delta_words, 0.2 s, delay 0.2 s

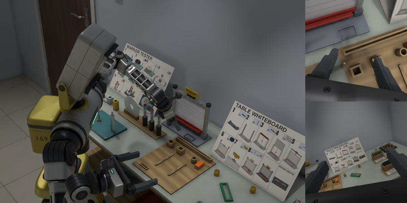R -8 830 890, 88 7 47, 46 10 -88, 110. L 146 1183 1593, 49 87 9, 18 0 -98, 66. Base. Camera 1310, 1 55 83, 100 -2 0

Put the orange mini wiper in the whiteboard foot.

R right 0 L right 49 down 20 near 93 cw 31 tipleft 2 B500500500
